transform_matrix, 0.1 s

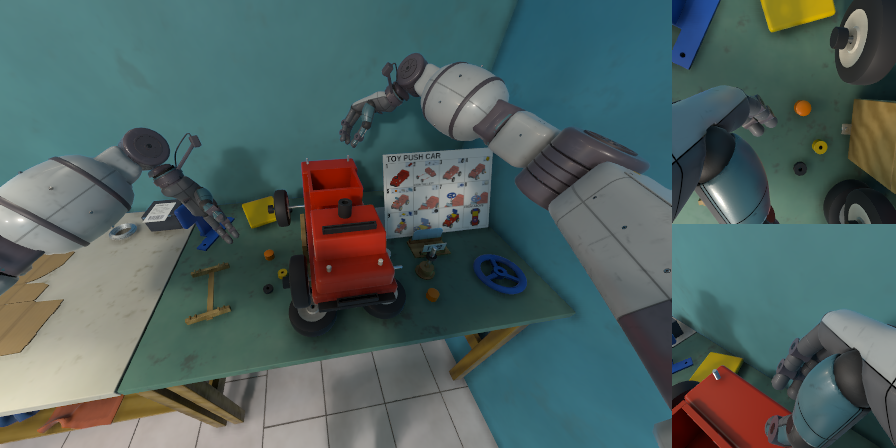R 954 -172 1127, -25 49 -84, 93 37 -6, 30, tips 21 31 153, 33 81 155, 9 81 154. L 700 209 999, -61 -62 -50, -51 -17 84, 119, tips 21 28 143, 30 -144 144, 5 -144 145. Base. Head -9 41. Camera 215 -13 1411, 74 -11 -66, -15 -99 0
right matrix: -0.282 0.926 -0.252 0.954 0.791 0.373 0.485 -0.172 0.543 -0.062 -0.837 1.127; gripper: 0.030; thumb: 0.021 0.031 0.153; index: 0.033 0.081 0.155; middle: 0.009 0.081 0.154
left matrix: 0.604 -0.514 -0.610 0.700 -0.768 -0.169 -0.618 0.209 0.214 0.841 -0.496 0.999; gripper: 0.119; thumb: 0.021 0.028 0.143; index: 0.030 -0.144 0.144; middle: 0.005 -0.144 0.145
base: 0.000 0.000 0.000
head: -0.149 0.722

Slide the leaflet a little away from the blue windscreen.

right matrix: -0.141 0.946 -0.292 0.963 0.770 0.290 0.568 -0.217 0.622 -0.145 -0.770 1.125; gripper: 0.021; thumb: 0.021 0.033 0.153; index: 0.034 0.081 0.155; middle: 0.009 0.082 0.154
left matrix: 0.604 -0.513 -0.610 0.701 -0.768 -0.169 -0.618 0.209 0.214 0.841 -0.496 0.999; index: 0.030 -0.144 0.145; middle: 0.005 -0.145 0.145
head: -0.152 0.720
